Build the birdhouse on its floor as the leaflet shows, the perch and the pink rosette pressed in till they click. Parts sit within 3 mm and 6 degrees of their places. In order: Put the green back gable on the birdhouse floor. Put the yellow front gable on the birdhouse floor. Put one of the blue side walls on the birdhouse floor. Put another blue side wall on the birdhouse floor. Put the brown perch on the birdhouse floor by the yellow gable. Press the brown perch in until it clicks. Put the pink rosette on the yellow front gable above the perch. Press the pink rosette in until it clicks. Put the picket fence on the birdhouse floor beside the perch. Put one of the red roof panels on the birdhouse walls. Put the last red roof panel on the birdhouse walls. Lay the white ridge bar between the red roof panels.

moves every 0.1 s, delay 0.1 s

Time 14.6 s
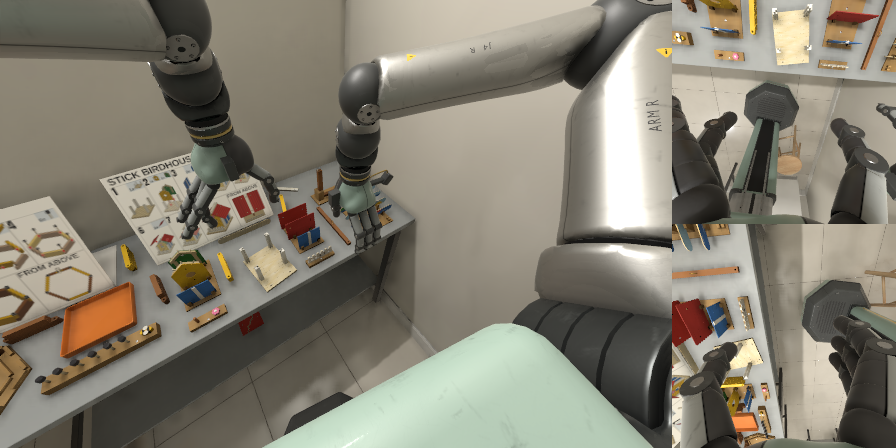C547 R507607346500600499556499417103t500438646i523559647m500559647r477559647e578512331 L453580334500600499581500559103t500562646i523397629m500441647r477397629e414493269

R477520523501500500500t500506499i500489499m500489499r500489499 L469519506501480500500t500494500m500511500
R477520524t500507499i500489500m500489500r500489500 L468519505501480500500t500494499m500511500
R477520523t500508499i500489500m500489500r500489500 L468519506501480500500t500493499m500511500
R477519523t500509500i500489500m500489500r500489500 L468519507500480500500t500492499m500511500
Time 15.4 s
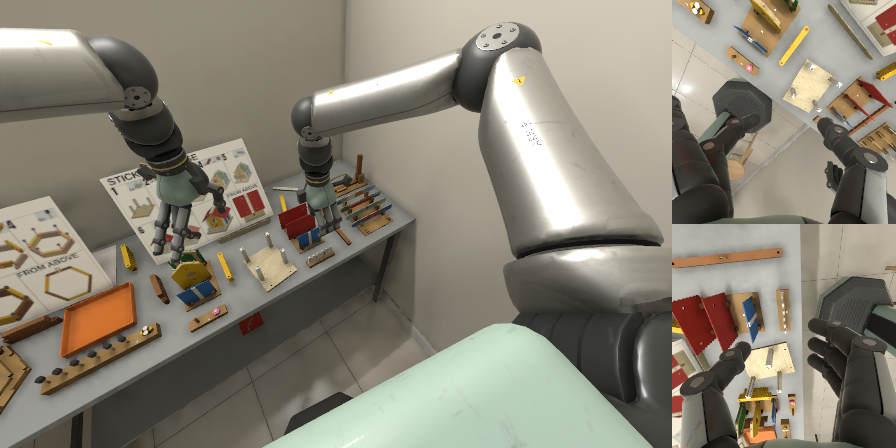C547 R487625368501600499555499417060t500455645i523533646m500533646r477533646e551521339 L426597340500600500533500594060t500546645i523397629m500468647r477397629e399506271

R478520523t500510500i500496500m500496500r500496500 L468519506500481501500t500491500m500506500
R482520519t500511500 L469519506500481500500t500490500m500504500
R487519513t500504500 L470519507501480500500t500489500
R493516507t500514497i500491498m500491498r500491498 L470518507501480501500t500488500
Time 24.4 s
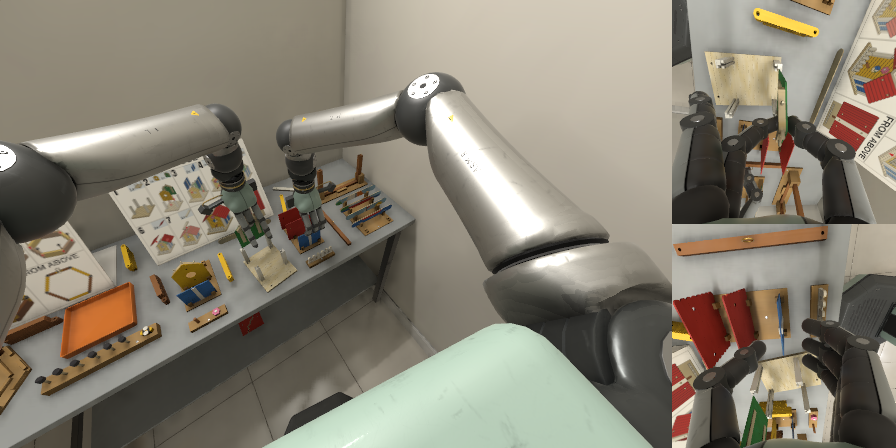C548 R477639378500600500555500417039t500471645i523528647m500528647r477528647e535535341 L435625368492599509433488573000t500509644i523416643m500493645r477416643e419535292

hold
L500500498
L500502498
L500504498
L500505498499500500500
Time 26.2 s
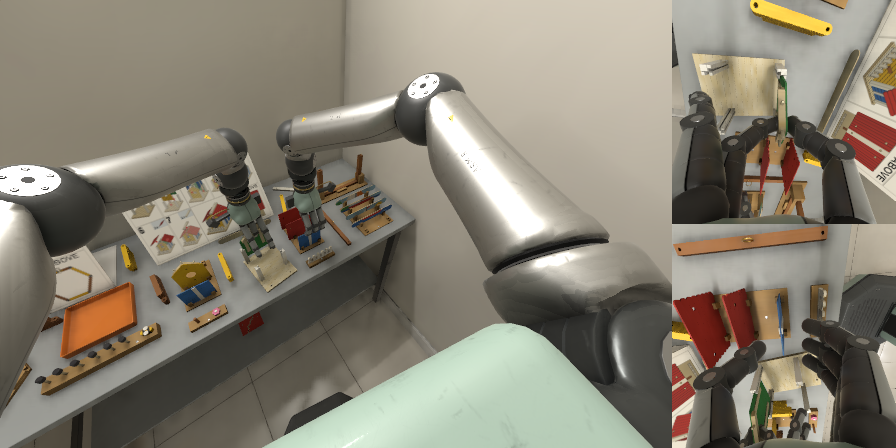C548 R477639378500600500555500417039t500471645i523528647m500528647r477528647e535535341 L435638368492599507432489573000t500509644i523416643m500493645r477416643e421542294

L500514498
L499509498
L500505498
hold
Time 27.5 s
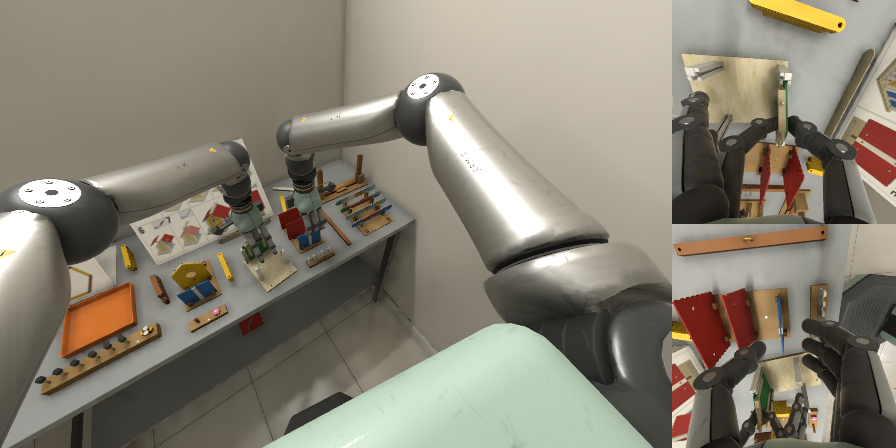C548 R477639378500600500555500417039t500471645i523528647m500528647r477528647e535535341 L435644368493599507432490573001t500511644i523415643m500492645r477415643e422547294

Lt500504500i500498499m500496500r500498499
Lt500508500i500492495m500492500r500492495
Lt500509501i500491494m500490501r500491494
Li500488491m500492501r500488491
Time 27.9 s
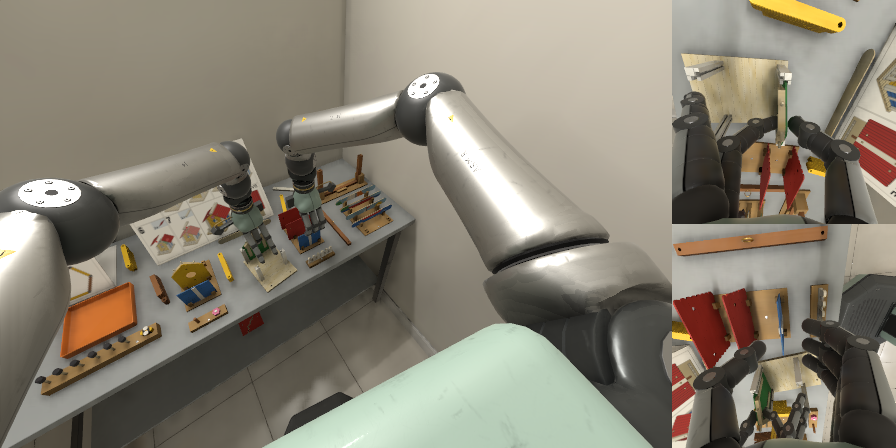C548 R477639378500600500555500417039t500471645i523528647m500528647r477528647e535535341 L435644368493599507432489573010t500515644i523411640m500487645r477411640e422547294

Lt500505501m500495501
Li500495496r500495496
Li500496496r500496496
Li500496496r500496496
Lm500499500
Li500498498r500498498
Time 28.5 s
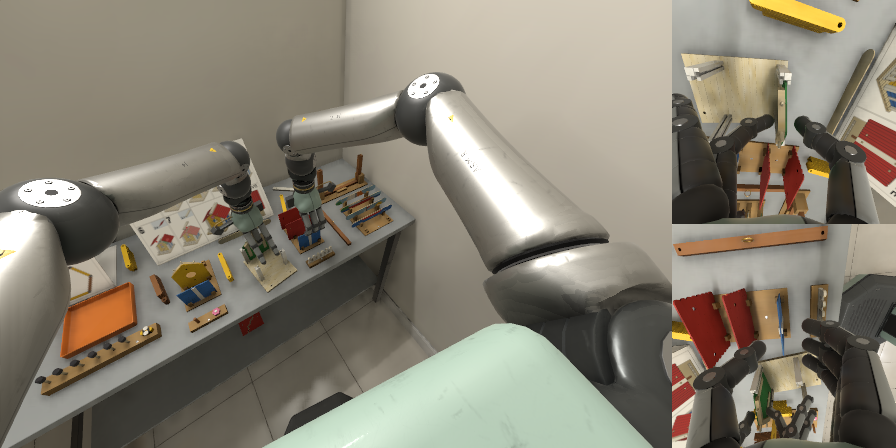C548 R477639378500600500555500417039t500471645i523528647m500528647r477528647e535535341 L435644368493599507432489573023t500521645i523403634m500480646r477402634e422547294

hold
L500498498t500502500m500498500r500495496
L500494498t500505500i500497498m500495500
L500488498t500508500m500492500
L499479498i500496497e501486499
L497472496i500495496r500498498
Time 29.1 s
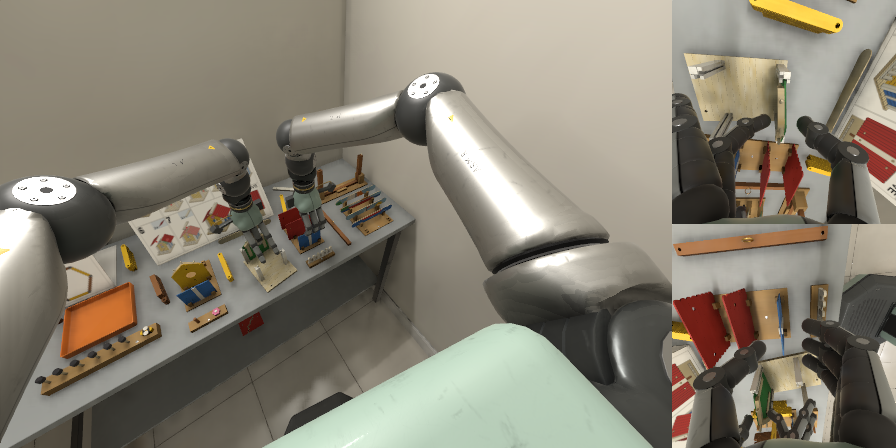C548 R477639378500600500555500417039t500471645i523528647m500528647r477528647e535535341 L435642368492599507432489573031t500525645i523402633m500476646r477399631e421546294

L489472491499501500500
L480478486498502499500
L469489480498503498500r500497498
L462496476498504497500
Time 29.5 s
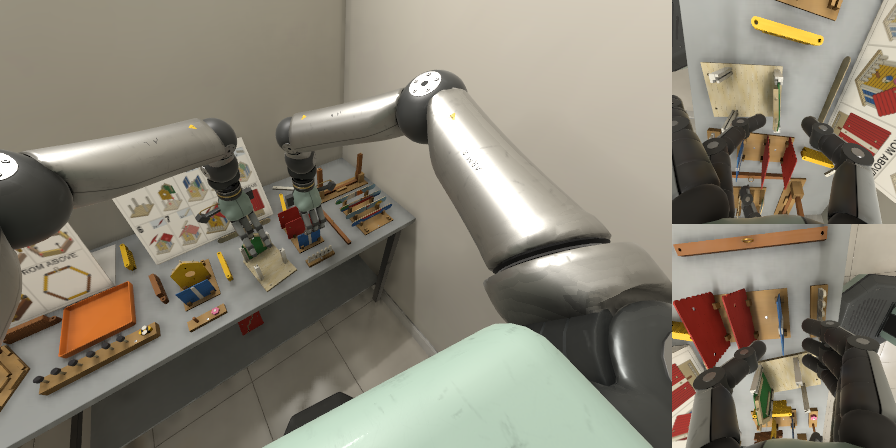C548 R477638378500600500555500417039t500471645i523528647m500528647r477528647e535534341 L431630365493600506433490574039t500529645i523398630m500472646r477399631e415536291

L459499474497504497500r500498498
L460500474497504498500
L460500474497505498500
L460499474497505498500
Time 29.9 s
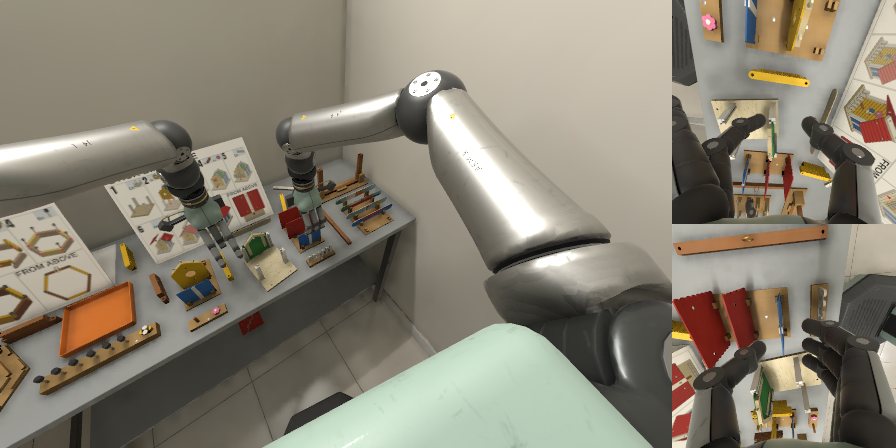C548 R477638378500600500555500417039t500471645i523528647m500528647r477528647e536534341 L414630355497600503438495578039t500529645i523397629m500472646r477397629e400533283

L461499475497504498500
L463499476497504498500
L472500481497503498500
L481500487
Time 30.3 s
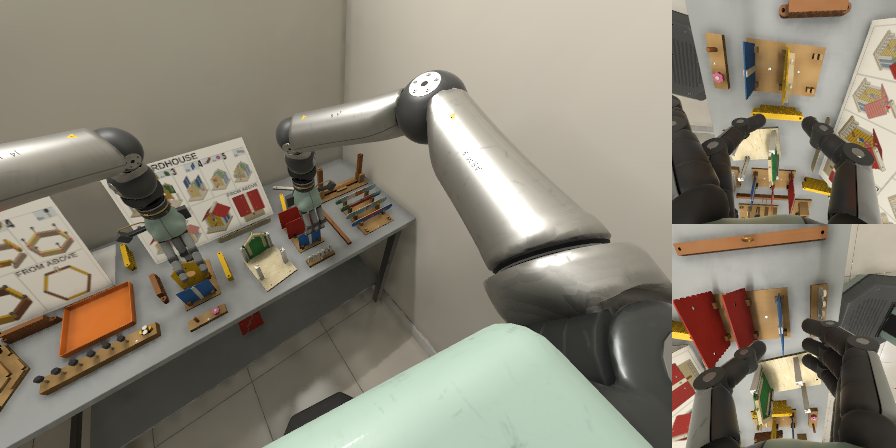C547 R477638378500600500555500417039t500471645i523528647m500528647r477528647e536534341 L397629345500600499443501582039t500529645i523397629m500472646r477397629e388532275

L491499494
hold
L501499499500500500500
hold
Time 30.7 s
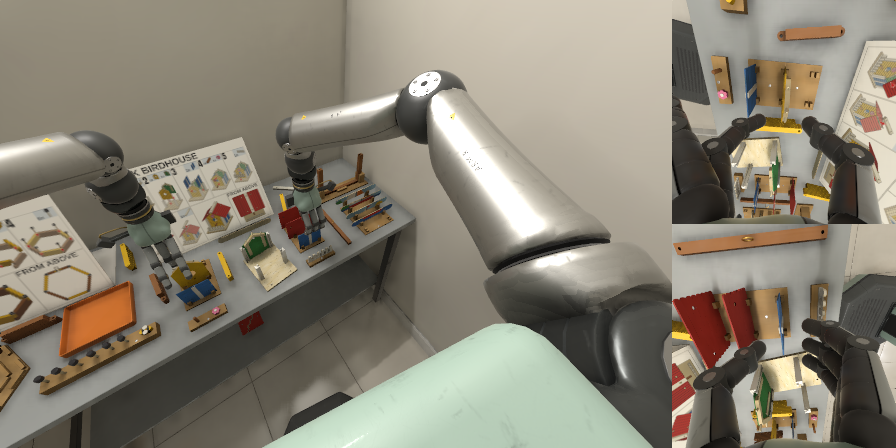C547 R477638378500600500555500417039t500471645i523528647m500528647r477528647e536534341 L392630342501600498444503583039t500529645i523397629m500472646r477397629e386532272

hold
hold
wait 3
R500507500t500503500i500497500m500497500r500497500 L501507499t500496500m500503500
R500515501500499500500t500505500i500495500m500495500r500495500 L501515500500501500500t500495500m500505500
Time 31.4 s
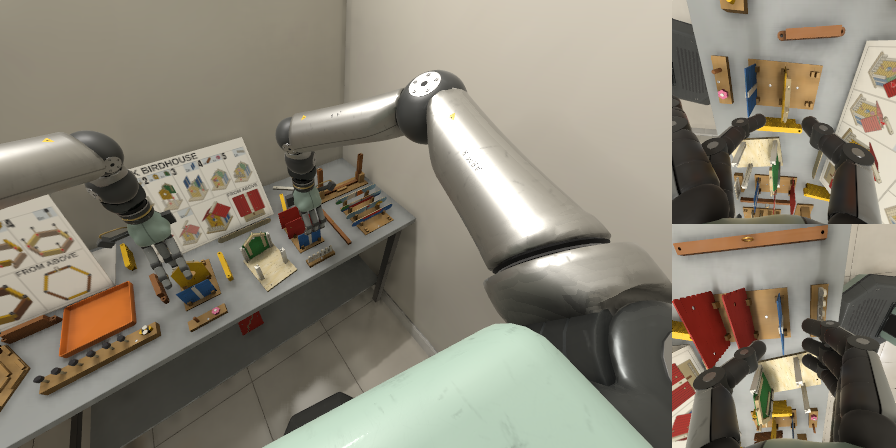C547 R477638378500600500555500417039t500471645i523528647m500528647r477528647e536534341 L392630342501600498444503583039t500529645i523397629m500472646r477397629e386532272

R500521501 L501521500t500495500
R500522501t500505500i500495500m500495500r500495500 L501523499t500495500m500505500
R501519500t500505500i500495500m500495500r500495500 L501520498t500495500m500505500
R501514499t500505500i500495500m500495500r500495500 L500514498t500495500m500505500
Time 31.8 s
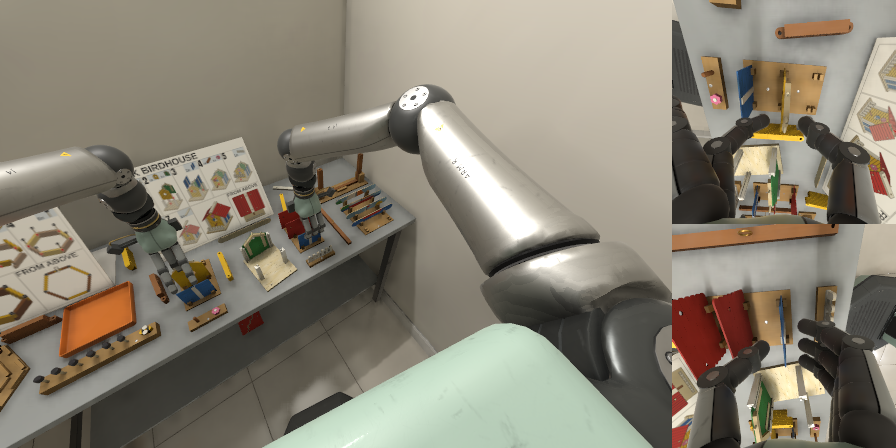C548 R477646379501600500556500417030t500475645i523523646m500523646r477523646e533540341 L392638342502600497445503584030t500524645i523397629m500477646r477397629e386537274

R501507498t500505500i500495500m500495500r500495500 Lt500495500m500505500
Rt500505500i500495500m500495500r500495500 L501501499t500495500m500505500
R501499499t500505500i500495500m500495500r500495500 Lt500495500m500505500
Rt500505500i500495500m500495500r500495500 Lt500495500m500505500
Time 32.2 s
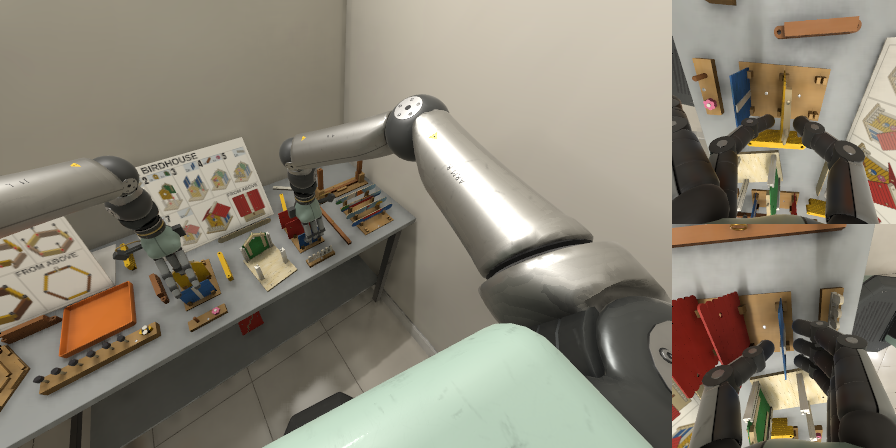C548 R477650379500600500556500417018t500481645i523517647m500517647r477517647e533542341 L392642342502600498445503583018t500519645i523397629m500483646r477397629e386540274

Rt500504500i500495500m500495500r500495500 Lt500495500m500505500
Rt500504500i500495500m500495500r500495500 Lt500495500m500505500
Rt500504500i500495500m500495500r500495500 Lt500495500m500505500
Rt500504500i500495500m500495500r500495500 Lt500495500m500505500
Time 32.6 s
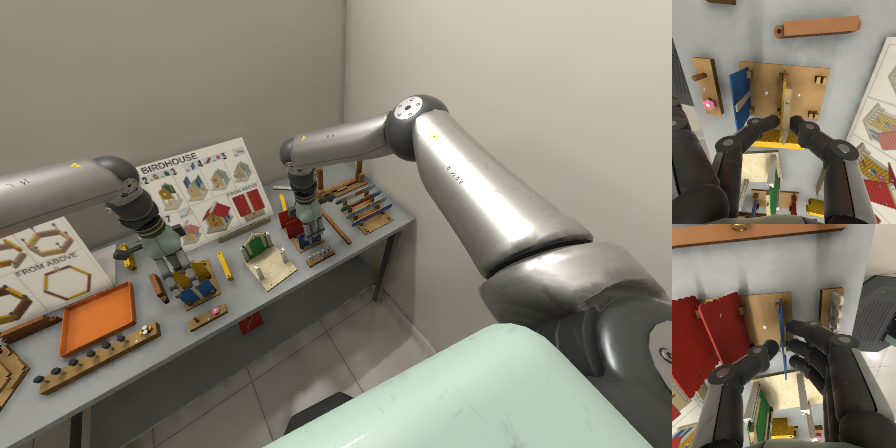C548 R477650379500600500556500417008t500486645i523511647m500511647r477511647e533543341 L392642342502600498445503583007t500513645i523397629m500488647r477397629e386540274

Rt500504500i500495500m500495500r500495500 Lt500498499m500503498r500501501
Rt500501500i500499500m500499500r500499500 Lt500495498i500503502m500508496r500504504
Rt500504498i500499499m500498498r500499499 Lt500493496i500506505m500513494r500506505
Rt500507496i500498498m500496497r500498498 Lt500492496i500506505m500513494r500506505
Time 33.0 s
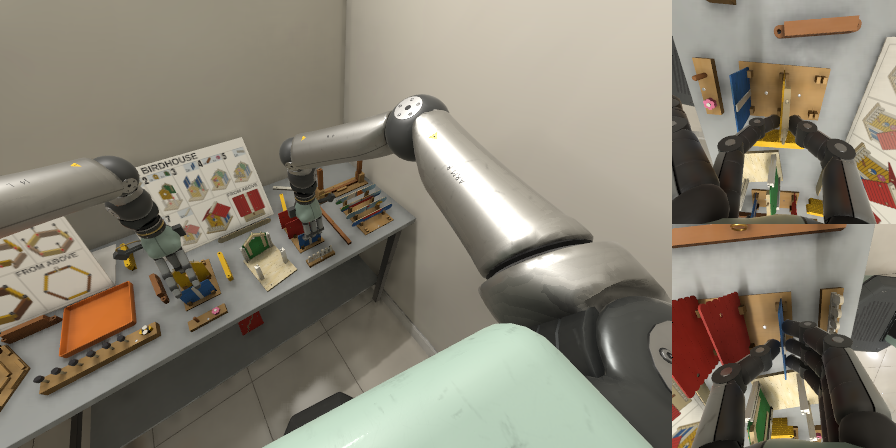C547 R477650379500600500556500417003t500488645i523507647m500509647r477507647e533542341 L392642342502600498445503583004t500512645i523398630m500490646r477398630e386540274

R501499499t500508496i500497498r500497498 Lt500492496i500506505r500506505
R501495499t500508497m500495499r500496499 L501494499i500506505m500513495r500506505
R501490499i500497499m500495498 L501488499i500507505r500506505
R500482499m500494498 L502476499i500507505r500506504
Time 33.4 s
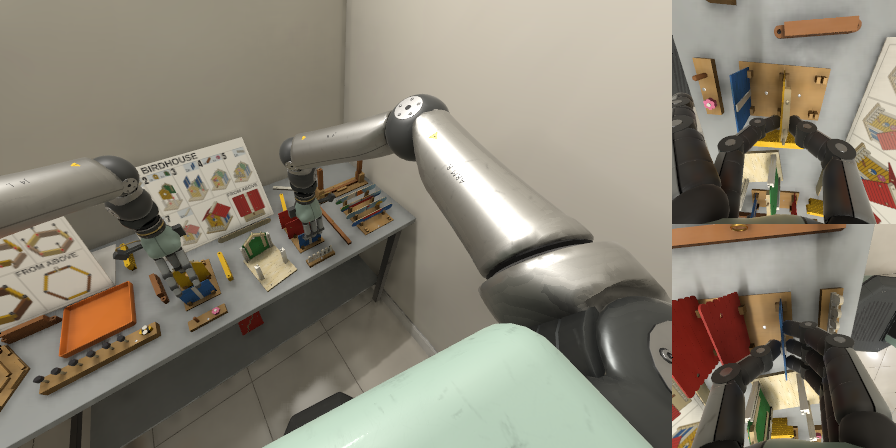C548 R477650379500600500556500417002t500489644i523507646m500509646r477507646e533542341 L392641342502600498445503584003t500511644i523405636m500490646r477405636e386539274

R500474498500499500500t500507497 L506467499
R501471499500494500500 L516464501500498500500i500505503m500513494r500503502
R502474499500488500500 L528467503i500503502r500504502
R502481500500479500500 L538473506500497500500
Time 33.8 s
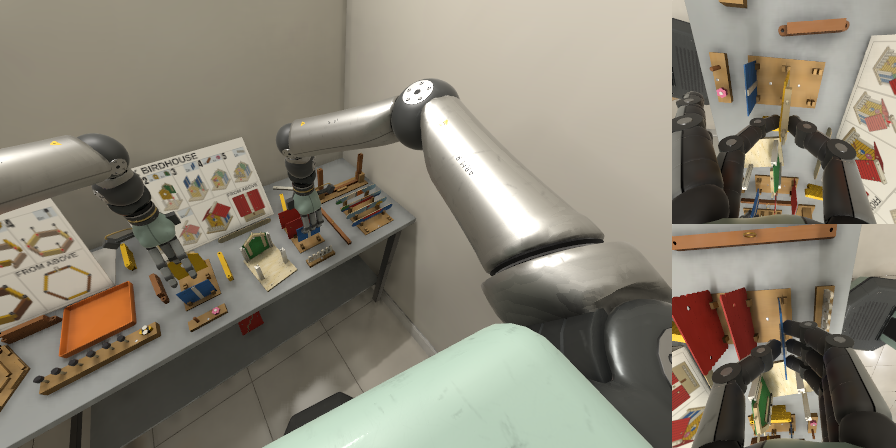C547 R477640379501600500559500419001t500489644i523507646m500509647r477507647e534536341 L395629342502600498444503583003t500511644i523412641m500490646r477411640e386533273

R502488501500471499500e494495498 L545479508500496500500i500502501r500503502e523486515
R502491501500467499500e494500499 L549487508499496500500i500501500r500504502e528486517
R502492501500466499500e495500499 L550493508499496500500e528494518
R502493501500466499500e494497498 L551498508500496500500i500502501r500502501e527503519
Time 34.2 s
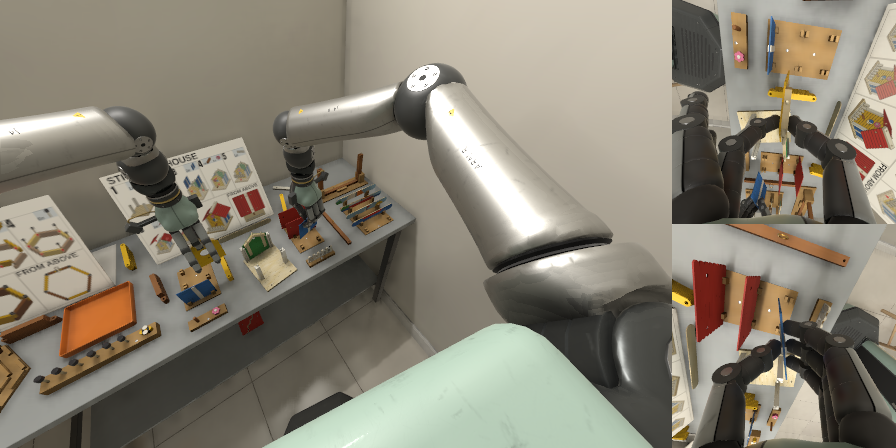C547 R477634380501600500585499448001t500489644i523507646m500509647r477507647e534532340 L413620346502600498440503580003t500511644i523415642m500490646r477415642e394526277

R501492501500466499500e494498498 L551499508500496499500i500504502r500502501e528504519
R501492500500465499500e494498498 L549501507500496499500e530504518
R501493500500465499500e495498498 L546501507500496499500e532499516
R502493500500465499500e496498499 L540502506500497500500i500502501e530499513
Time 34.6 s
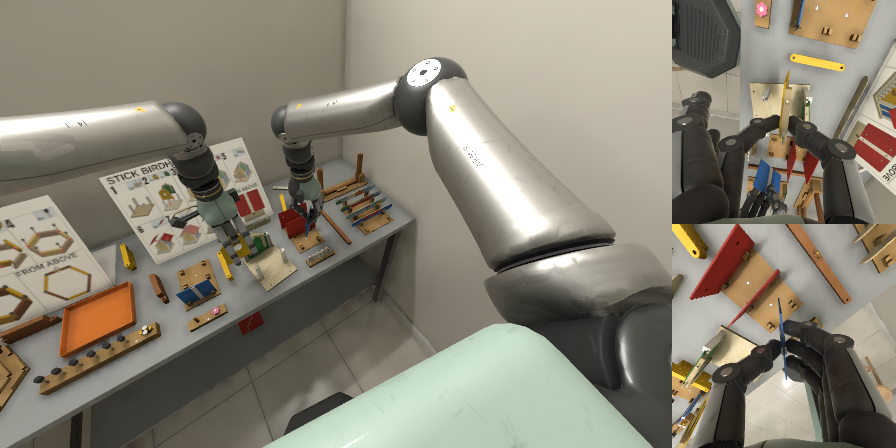C548 R478631381503600501600498496001t500489644i523507646m500509647r477507647e534530339 L434620349502600497435503576003t500511644i523418644m500490646r477418644e405526285

R502492500500466499500e496498499 L531502504501498500500
R501493500500467499500e497499499 L521503502501498500500
R500493500500468499500e496497498 L513501501
R500494500500475499500e496497498 L507500500500499499500
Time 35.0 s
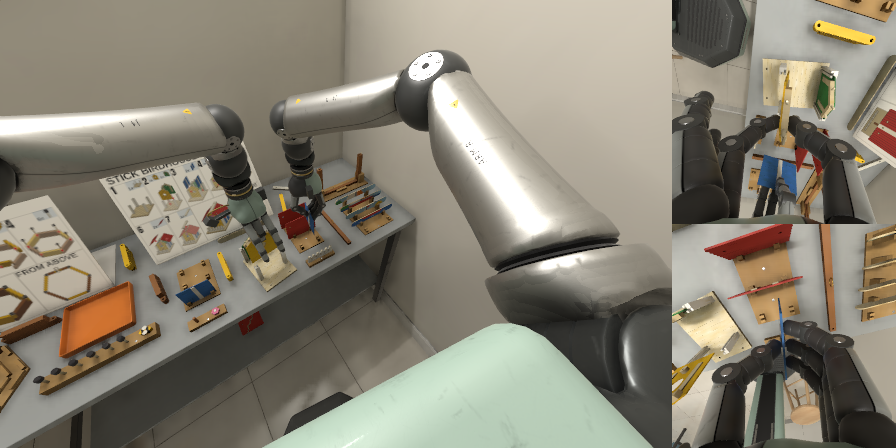C548 R478629381503600502589496546001t500489644i523507646m500509647r477507647e533528339 L448622352502600498432503573003t500511644i523420644m500490646r477419644e414526289

R501496500500483499500
R501498499500492500500 L500499498500500500500
hold
R500498499501500500500 L499499499
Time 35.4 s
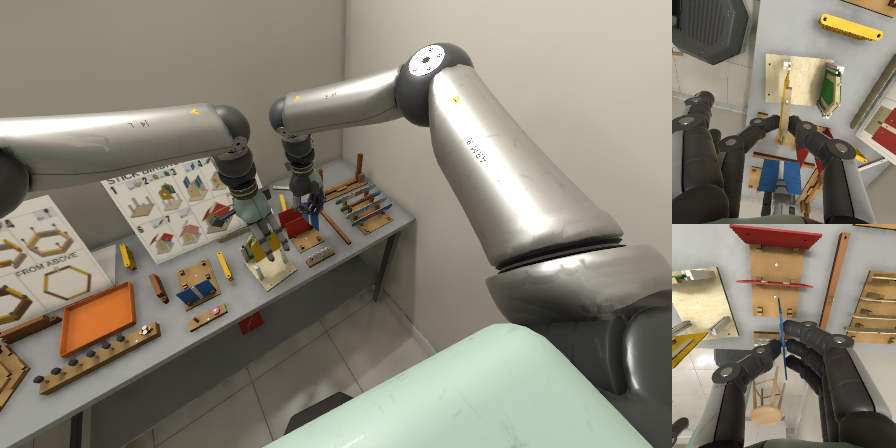C548 R479627382503600503573496568001t500489644i523507646m500509647r477507647e533526339 L450622352502600498432503573003t500511644i523420644m500490646r477419644e416527289

hold
R500499498
hold
hold
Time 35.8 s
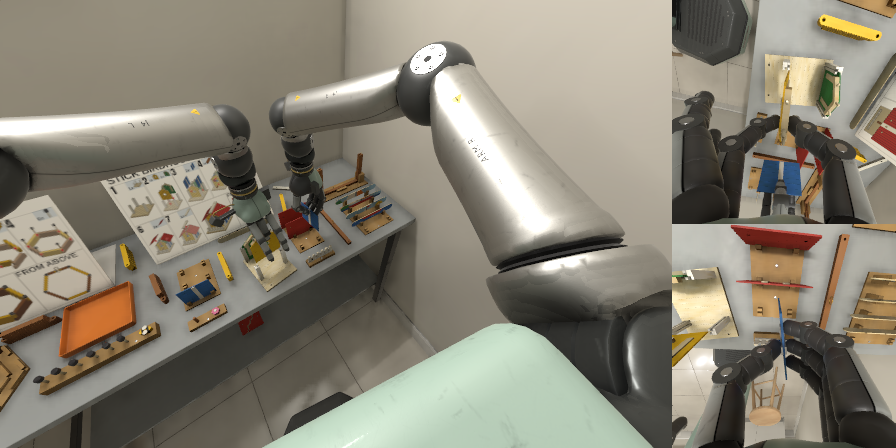C548 R479627382503600504573495568001t500489644i523507646m500509647r477507647e534526338 L450622352502600498432503573003t500511644i523420644m500490646r477419644e416527289

hold
L500501498499500499500
L499502498498500497500
L498503499497500497500
L498502499497500497500
hold
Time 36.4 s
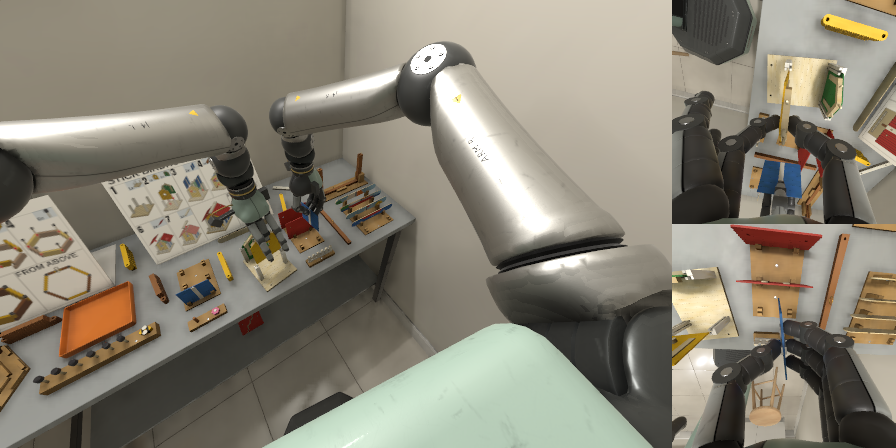C548 R479627382503600504573495568001t500489644i523507646m500509647r477507647e534526339 L450623352505600495432507573003t500511644i523420644m500490646r477419644e416528290

L500500498
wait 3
R500499499
hold
L499500498
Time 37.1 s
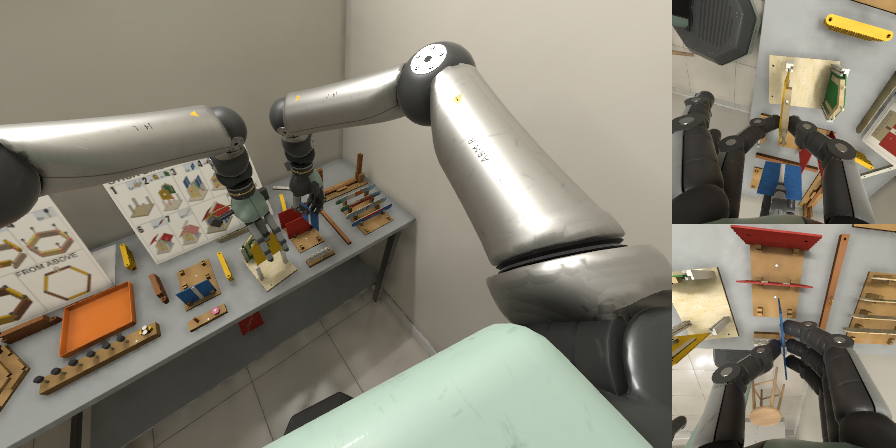C548 R479627382503600504573495568001t500489644i523507646m500509647r477507647e534526338 L450623352507600493432510573003t500511644i523420644m500490646r477419644e416529290

hold
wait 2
L500500498
L500502498
L500504498500501500500
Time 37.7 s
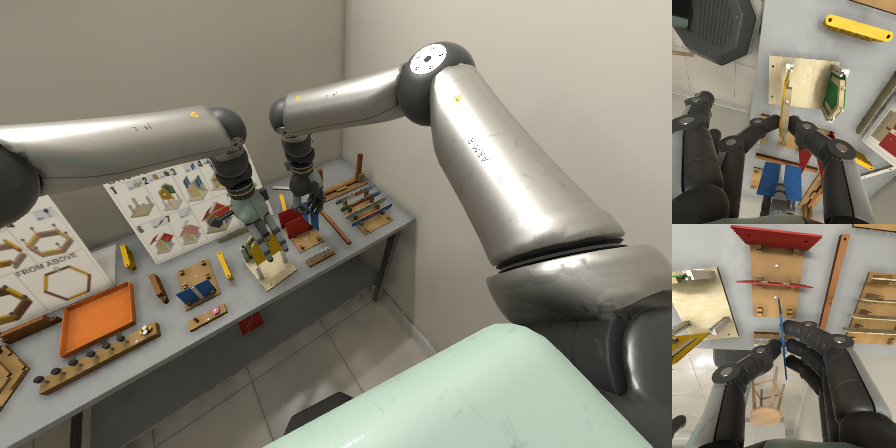C548 R479627382503600504573495568001t500489644i523507646m500509647r477507647e534526338 L450624352507600493432510573003t500511644i523420644m500490646r477419644e416529290

L499505498
L500505498500500500500
L500505498
hold
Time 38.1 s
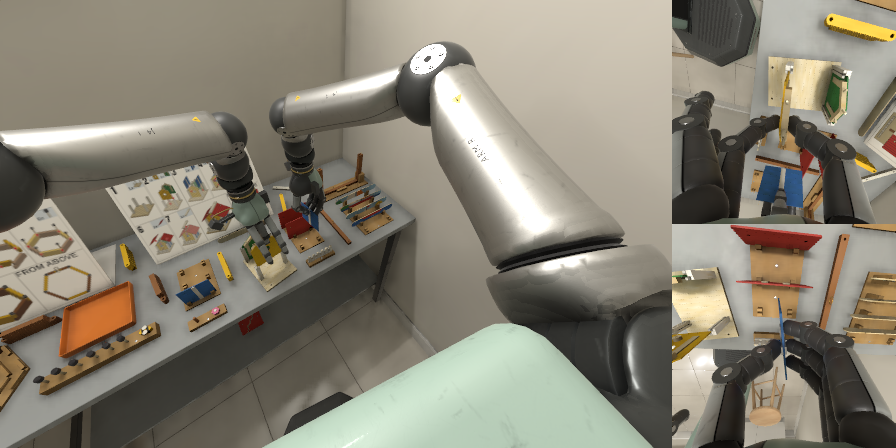C548 R479627382503600504573495568001t500489644i523507646m500509647r477507647e534526338 L450626352507600493432510573003t500511644i523420644m500490646r477419644e416530290

hold
Ri500498500r500496498
hold
L500500499
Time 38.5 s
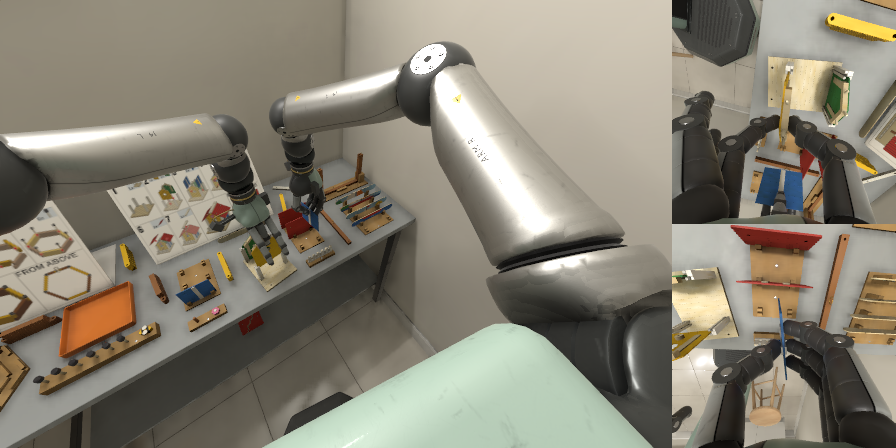C548 R479627382503600504573495568001t500489644i523507646m500509647r477507646e534526338 L450627352507600493432510573003t500511644i523420644m500490646r477419644e416531290

L500503499
L500508498
Ri500496498 L500514498
L500519498
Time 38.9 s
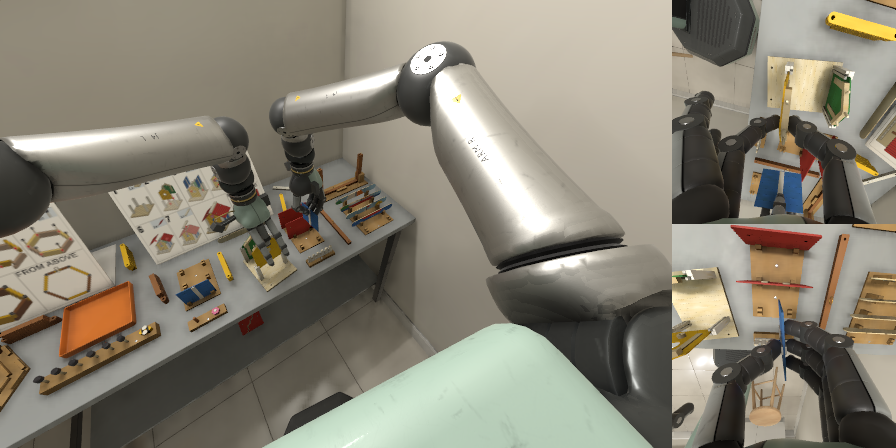C548 R479627382503600504573495568001t500489644i523508647m500509647r477506646e533526338 L450629352507600493432510573003t500511644i523420644m500490646r477419644e416532291

L500521499500500500500
L500521499t500493497i500501500m500514493r500501500
L500517499
L500514498
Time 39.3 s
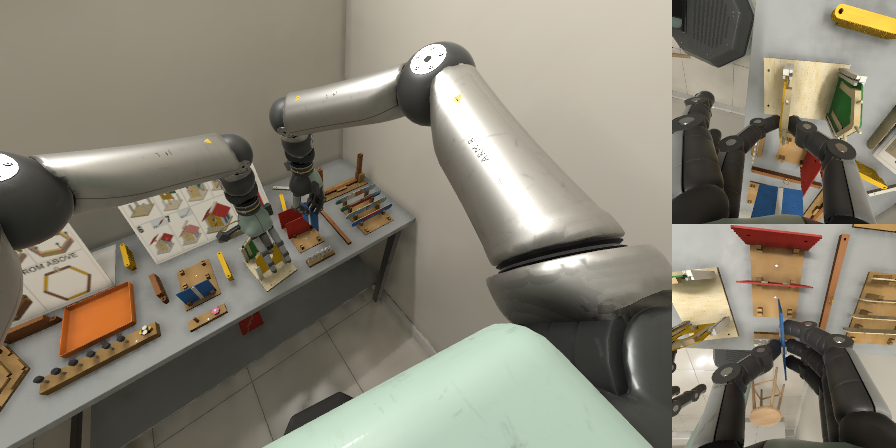C548 R479627382503600504573495568001t500489644i523507646m500509647r477506646e534526338 L450637352507599493432510573002t500511644i523420645m500491646r477419644e417538292

L500509498i500502500r500502501
L500505498
hold
hold
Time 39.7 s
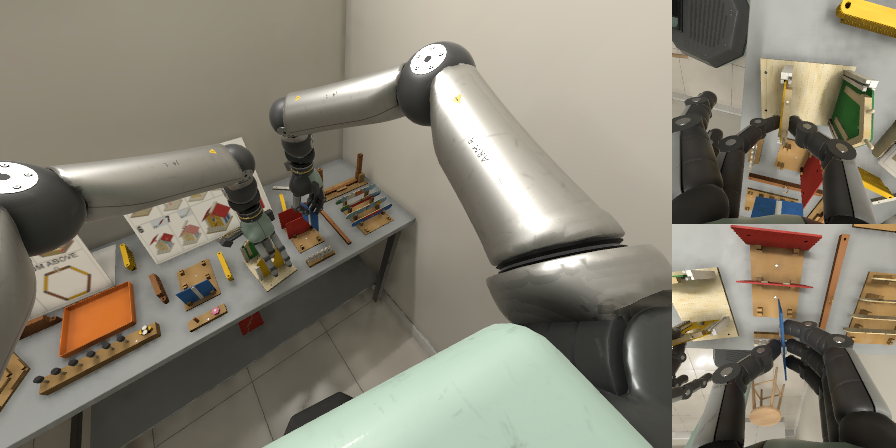C547 R479627382503600504573495568001t500489644i523507646m500509647r477506646e534526339 L450642352507600493432510573002t500511644i523423645m500491646r477422645e417541293

Lt500495498m500510496
Lt500498500m500503499
Lt500501500m500499500
hold
Lt500501500
Lt500501500m500500499
Lt500503500i500497499m500497500r500497498
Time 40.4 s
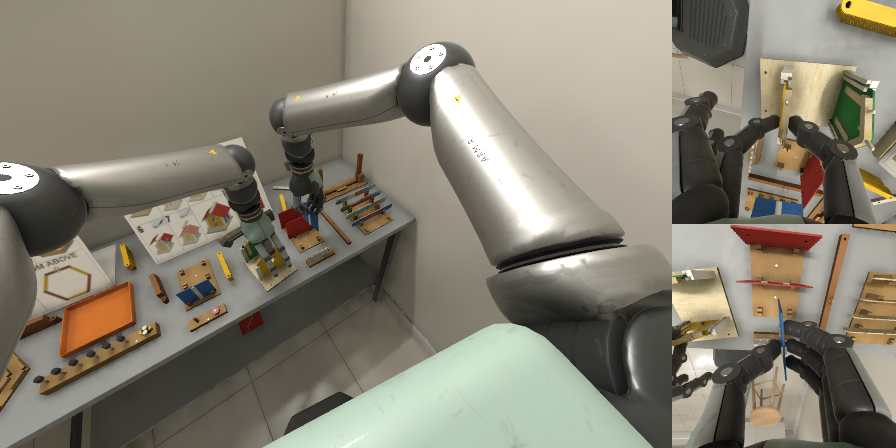C548 R479627382503600504573495568001t500489644i523507646m500509647r477506646e533526338 L450642352507600493432510573006t500513645i523423645m500489646r477422645e417541293

Lt500508500i500490495m500492500r500490494
Lt500509500i500484491m500491501r500485491
Ri500497499m500493497r500498499 Lt500506500i500482489m500494500r500483490
Li500486491m500497500r500486491
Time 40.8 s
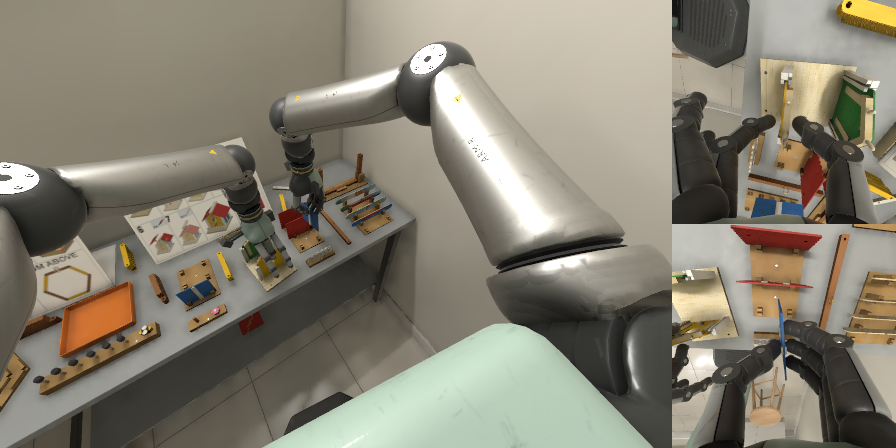C548 R479627382503600504573495568001t500489644i523507646m500509647r477506646e534526338 L450642352507599493432510573020t500520645i523412639m500482646r477411639e417541293

Li500493495r500491493
Li500494496r500495496
Lr500497497
Li500497497
Li500499499
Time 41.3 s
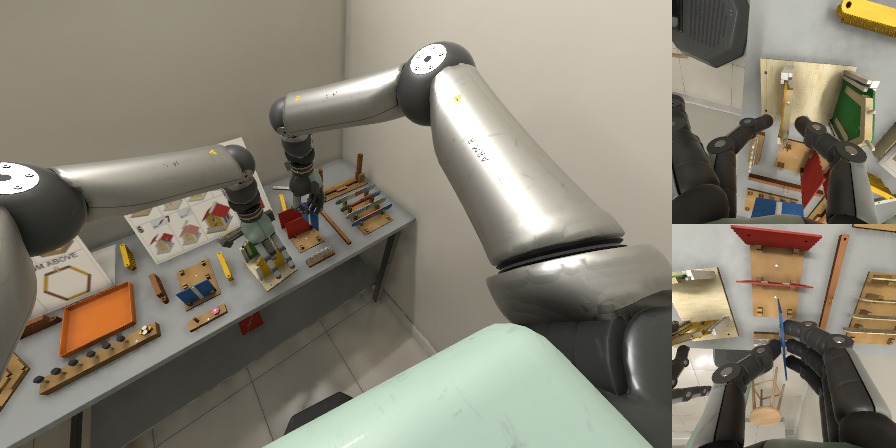C548 R479627382503600504573495568001t500489644i523507647m500509647r477507646e534526338 L450642352507599493432510573023t500521645i523399630m500480646r477400632e417541293

Lr500496496
Lt500502500m500498500r500496496
L500494499t500506500m500495500r500497497
L500487498t500508500m500492500
L498476497
L494469495m500496500r500497498
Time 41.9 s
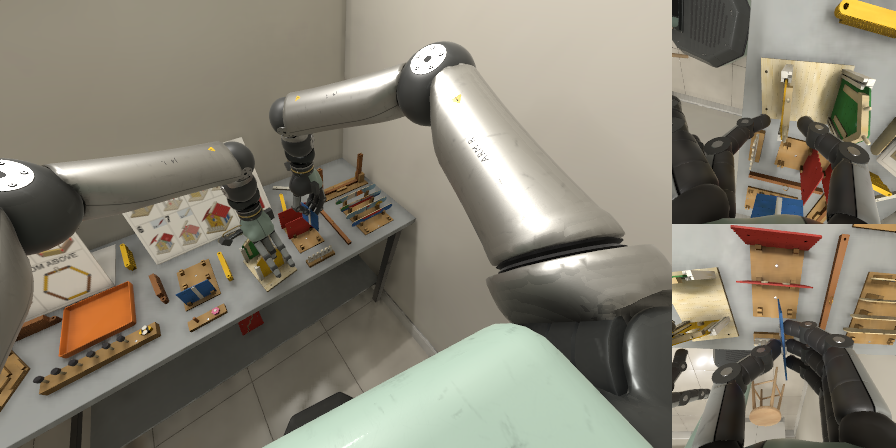C548 R479627382503600504573495568001t500489644i523507647m500509647r477507646e534526338 L450640352507600493432510573032t500525645i523398629m500476646r477401632e417539292

L482473490500502501500
L470483483501503501500r500497497
L458493478502504501500e465487481
L451499475502505501500
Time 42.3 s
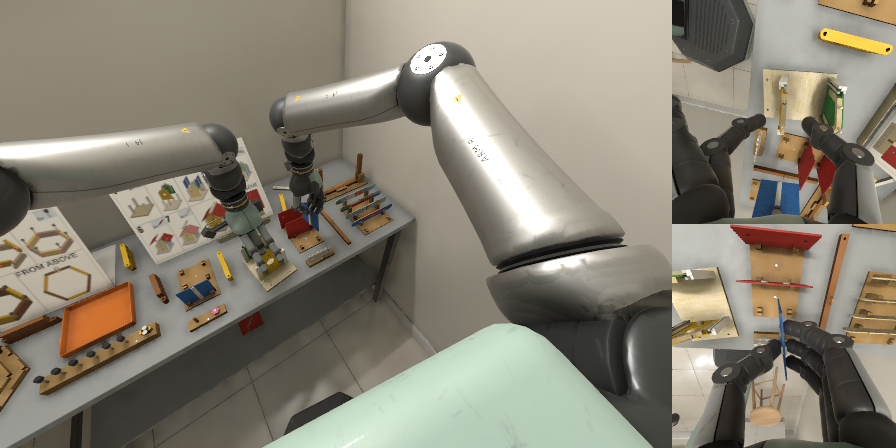C548 R478627382503600504573495568001t500489644i523507647m500509647r477507646e533526338 L442629348506600493434509575039t500529645i523398629m500472646r477399630e409532288

L451503474502505501500
R499499498 L454505475502504502500
R494499495 L458507477502504502500
R487498492 L462510479501504502500
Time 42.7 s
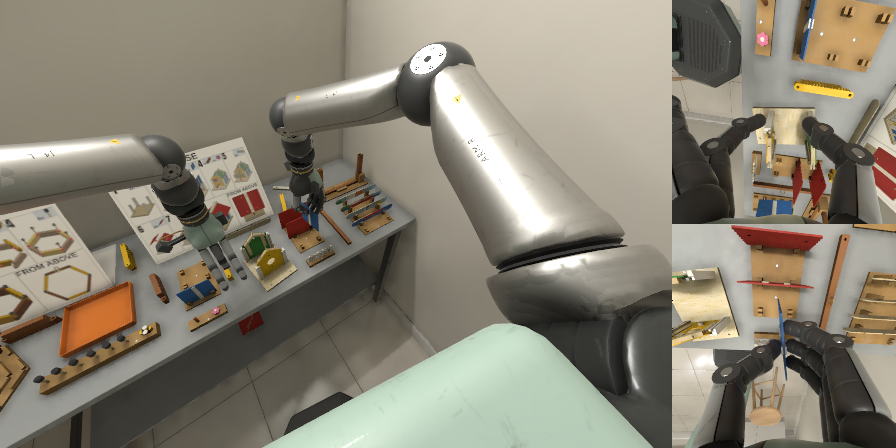C547 R478627382504600504573495568001t500489644i523507647m500509647r477507646e534526339 L422630338503600497439505579040t500529645i523398629m500472646r477398629e392528277

R476498487 L464512481501504501500
R467499482 L466512482501503501500
R462500479 L473510486501502501500
R462500479 L483507490501502501500e494501494
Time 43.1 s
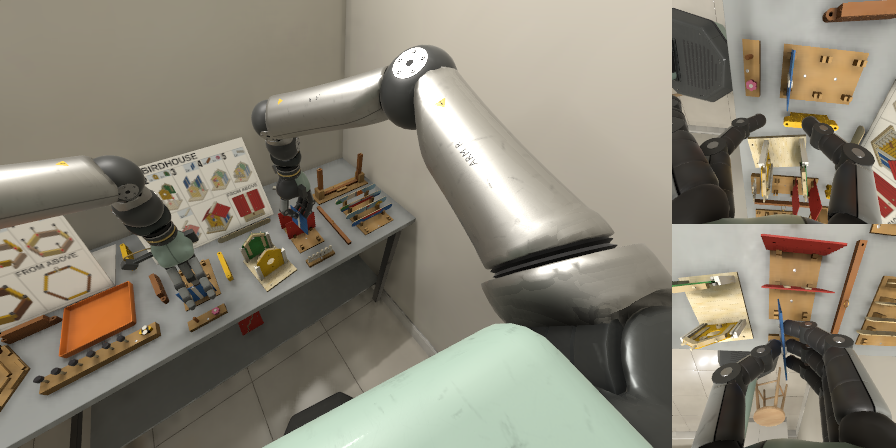C548 R468627377503600504573495568001t500489644i523507647m500509647r477507646e526527337 L406635330501600499444502583040t500529645i523398629m500472646r477397629e382530267

R467502481 L492502495
R474503485 L499499498
R482503489
R490502493499499501500
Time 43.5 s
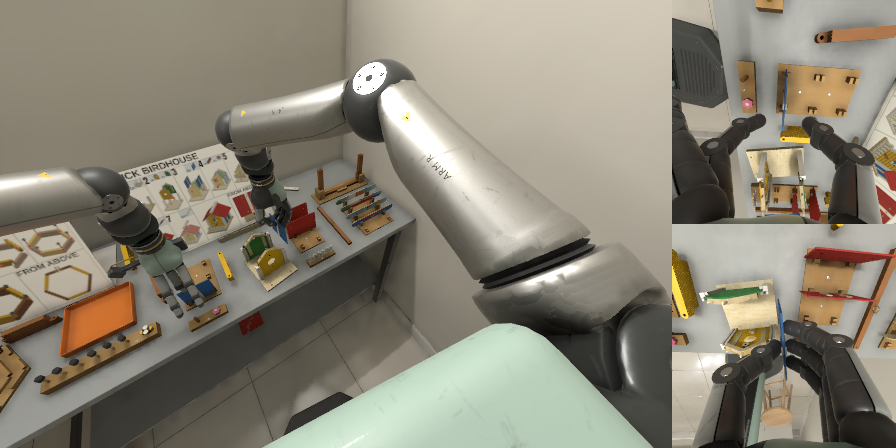C547 R454628370504600504573495568001t500489644i523507647m500509647r477507646e514530332 L401638328501600500445501584040t500529645i523398629m500472646r477397629e380530265

R496501497
hold
R502499499
hold
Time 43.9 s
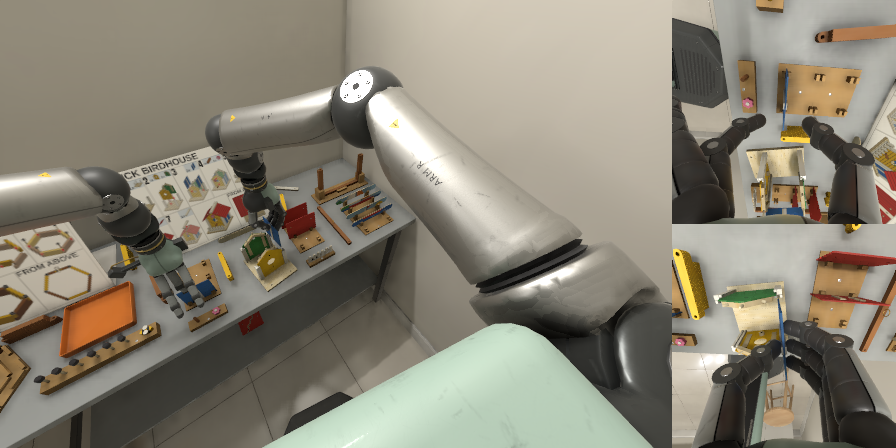C547 R451629368503600503572496569001t500489644i523507647m500509647r477507646e511531331 L401638328501600499445501584040t500529645i523398629m500472646r477397629e380530265

hold
hold
L502499500
R503499500
L502498500
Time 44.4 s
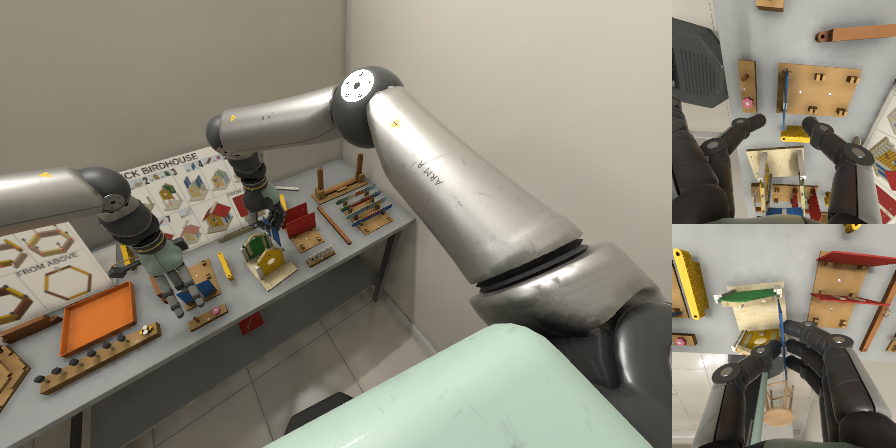C547 R451629368503600503572496569001t500489644i523507647m500509647r477507646e512531331 L401638328501600499445501584040t500529645i523398629m500472646r477397629e380530265

R502499499
hold
hold
R500501499501500499500
R500504498503500498500
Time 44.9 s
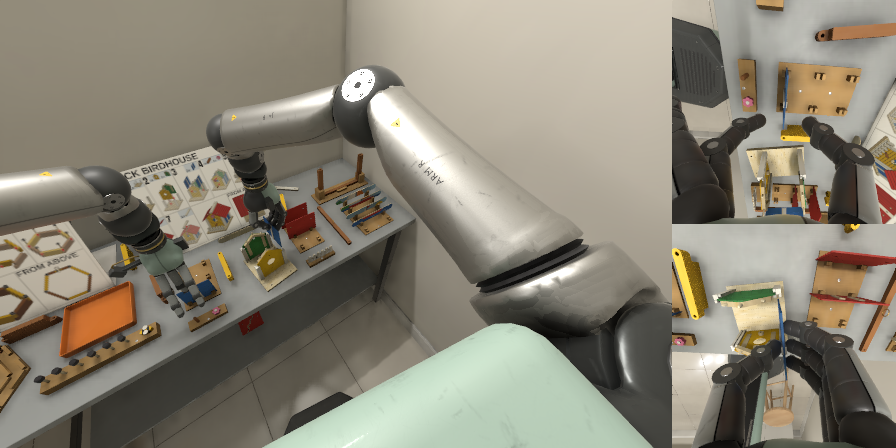C547 R451629368503600503572496569001t500489644i523507647m500509647r477507646e512531332 L401637328501600499445501584040t500529645i523398629m500472646r477397629e380530265

R499505498503499498500
R499504498503499499500
hold
hold
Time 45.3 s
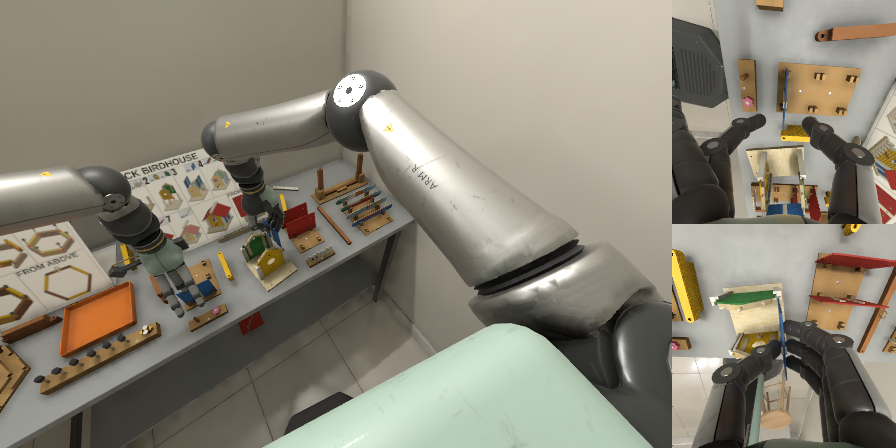C547 R450631368506600507572491569001t500489644i523507647m500509647r477507646e509532330 L401637328501600499445501584040t500529645i523398629m500472646r477397629e380530265

hold
R502501499500499500500
R501502499
R501504499
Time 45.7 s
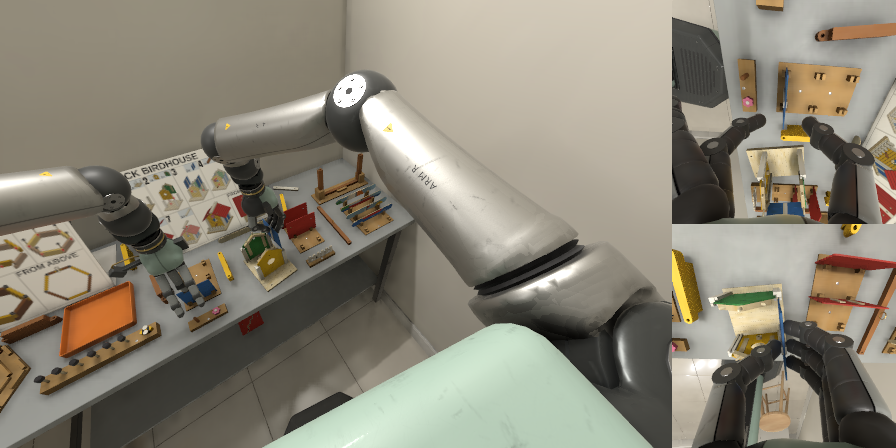C547 R450631368506600507571491570001t500489644i523507647m500509647r477507646e509532330 L401637328501600499445501584040t500529645i523398629m500472646r477397629e380530265

R501506499
R502506499
R502505499
hold
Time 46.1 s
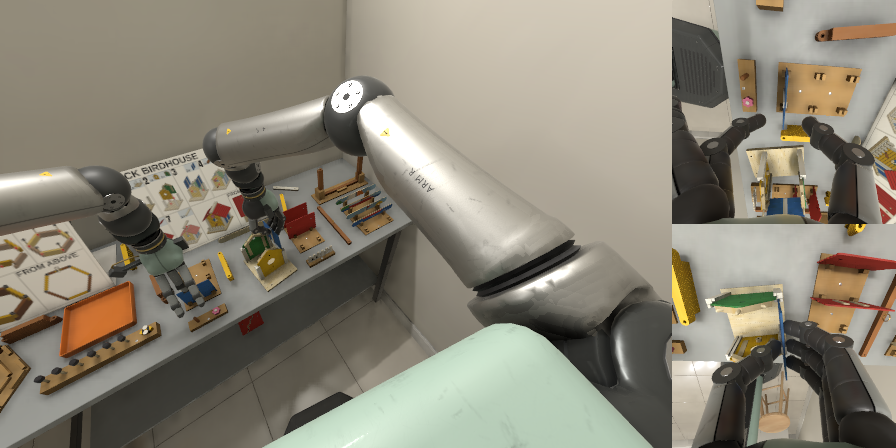C547 R450634368506600507571491570001t500489644i523507647m500509647r477507646e509533330 L401637328501600499445501584040t500529645i523398629m500472646r477397629e380530265

hold
R501499499
hold
R502500499 L501501499t500498500m500501500
R502503499 L501507499t500495500m500505500
R502508499 L500515499e500516505
